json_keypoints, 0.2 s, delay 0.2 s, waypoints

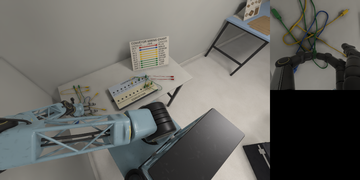R 553 288 37, 21 -25 -95, -33 -93 17, 6, tips 0 -17 158, 30 94 176, 0 13 160, -30 94 177. Base. Head -37 58. Camera -5 163 969, 43 -32 -85, -60 -80 0
{"arm": {"points": [527.4, 317.3, 150.0, 557.4, 299.9, 34.4, 548.6, 275.6, 38.7], "thumb": [0.0, -17.0, 158.0], "index": [30.3, 94.2, 176.0], "middle": [0.0, 12.5, 160.1], "ring": [-30.3, 94.2, 176.7]}, "base": [0.0, 0.0, 0.000], "head": [-0.646, 1.009]}

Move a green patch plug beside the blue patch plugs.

{"arm": {"points": [543.9, 335.5, 149.2, 561.5, 311.7, 32.5, 550.8, 295.2, 36.0], "thumb": [0.0, -2.3, 149.1], "index": [30.3, 94.3, 176.0], "middle": [0.0, -10.5, 145.2]}, "base": [0.1, 0.0, 0.001], "head": [-0.634, 1.009]}
